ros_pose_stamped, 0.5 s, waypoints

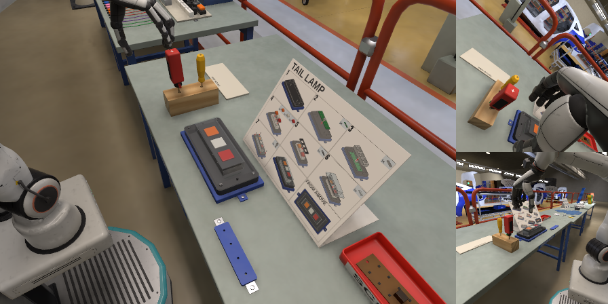R 499 147 1131, 5 -17 -98, 96 -25 9, 90, tips 21 11 177, 30 122 178, 6 122 178, -18 123 173, -39 125 155. Base. Camera 230 -675 1533, 39 58 -72, 83 -56 0
pose: {position: {x: 0.4995, y: 0.1471, z: 1.1308}, orientation: {x: 0.790, y: 0.607, z: -0.032, w: 0.083}}
gripper: {position: 0.0896}
thumb: {thumb_x: 0.0214, thumb_y: 0.0109, thumb_z: 0.1767}
index: {index_x: 0.0300, index_y: 0.1217, index_z: 0.1778}
middle: {middle_x: 0.0056, middle_y: 0.1217, middle_z: 0.1780}
ring: {ring_x: -0.0180, ring_y: 0.1225, ring_z: 0.1727}
little: {little_x: -0.0390, little_y: 0.1248, little_z: 0.1553}
base: {forward: 0.0000, left: 0.0000, turn_left: 0.000}

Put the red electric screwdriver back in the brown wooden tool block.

pose: {position: {x: 0.4609, y: 0.1360, z: 1.1355}, orientation: {x: 0.790, y: 0.606, z: -0.038, w: 0.080}}
gripper: {position: 0.0903}
thumb: {thumb_x: 0.0215, thumb_y: 0.0105, thumb_z: 0.1766}
index: {index_x: 0.0299, index_y: 0.1221, index_z: 0.1778}
middle: {middle_x: 0.0056, middle_y: 0.1220, middle_z: 0.1780}
ring: {ring_x: -0.0180, ring_y: 0.1228, ring_z: 0.1727}
little: {little_x: -0.0390, little_y: 0.1261, little_z: 0.1553}
base: {forward: 0.0000, left: -0.0001, turn_left: 0.000}
